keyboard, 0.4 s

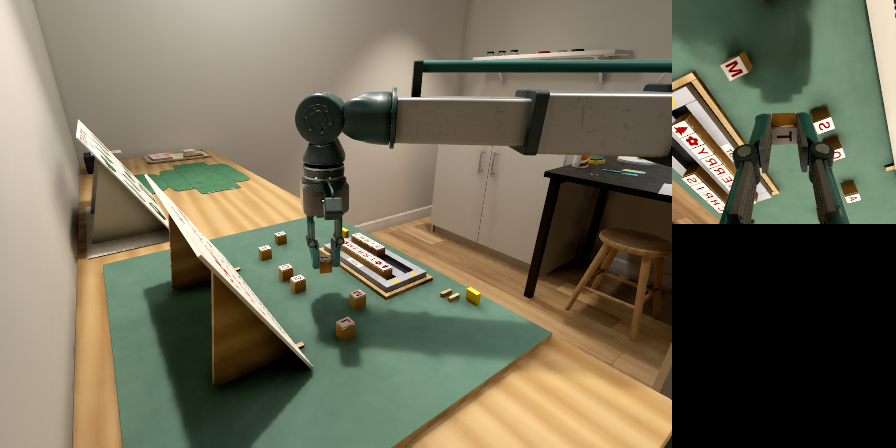R -20 280 536, 0 100 0, -98 0 -20, 21. Base. Camera 370, 0 38 93, 100 1 0

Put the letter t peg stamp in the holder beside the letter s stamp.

> d82 f8 w70 q14 x9
